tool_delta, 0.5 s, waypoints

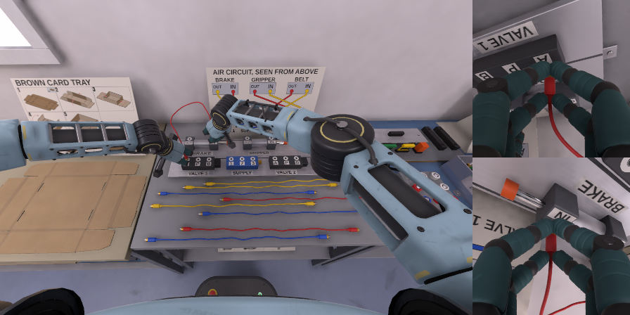R -81 531 507, -25 88 41, -83 3 -56, 0, tips 19 -4 131, 19 7 132, -19 9 131, -19 -10 131. L -197 542 406, 11 91 39, -95 -3 32, 0, tips 19 5 131, 19 -7 131, -19 -11 131, -19 8 131. Base. Head 0 53. Camera 624, 0 80 60, 100 0 0

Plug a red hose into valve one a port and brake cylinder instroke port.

R504501506500499500500t500505498i500491496m500494497r500507497 L503500506500500500501t500497499i500506497m500507497r500494498 B500500500 E501500
